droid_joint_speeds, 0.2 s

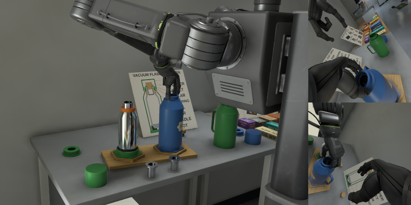R joints 97 65 -82 133 78 -69 41, 432 -157 343, 0 1 -100, 86 51 0, 54, tips 13 6 104, 20 72 106, 5 73 105, -9 34 55, -18 33 50. L joints 108 28 -118 119 75 -32 32, 416 -28 234, -1 -1 -100, -37 93 0, 42, tips 13 -11 105, 20 -66 105, 5 -67 105, -8 -36 47, -18 -36 42. Torso joints 752. Base. Camera -402 738 501, 74 -62 -26, -63 -77 3

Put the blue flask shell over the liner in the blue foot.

[0.00, 0.00, 0.00, 0.00, 0.00, 0.00, 0.00, 0.33, 0.000, 0.000, 0.000, 0.000, 0.000, 0.000, 0.000, 0.000, 0.000, 0.000, 0.000, 0.000, 0.000, 0.000, 0.000, -0.06, -0.01, -0.01, -0.01, -0.09, 0.00, 0.04, 0.66, 0.000, 0.000, 0.000, 0.000, 0.000, 0.000, 0.000, 0.000, 0.000, 0.000, 0.000, 0.000, 0.000, 0.000, 0.000, 0.000, 0.000, 0.000, 0.00]
